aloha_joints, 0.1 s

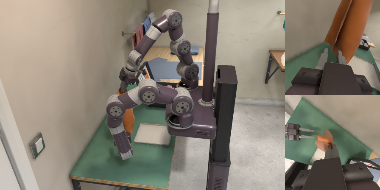R joints -36 19 -13 129 -38 32 22, 415 -19 398, 44 -9 -90, 63 -68 37, 3. L joints 16 66 35 90 -79 -87 -10, 427 69 168, 45 -89 -8, -89 -46 1, 31. Torso joints 889. Base. Camera -45 1204 1040, 24 -85 -47, -97 -24 -6
[0.286, 1.158, 0.611, 1.568, -1.372, -1.525, -0.179, 0.33, -0.636, 0.330, -0.225, 2.256, -0.672, 0.562, 0.378, 0.03, 0.889, 0.000, 0.000, 0.000]

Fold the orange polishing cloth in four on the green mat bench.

[0.220, 1.166, 0.607, 1.555, -1.301, -1.545, -0.163, 0.30, -0.637, 0.329, -0.225, 2.257, -0.672, 0.562, 0.379, 0.06, 0.889, 0.000, 0.000, 0.000]
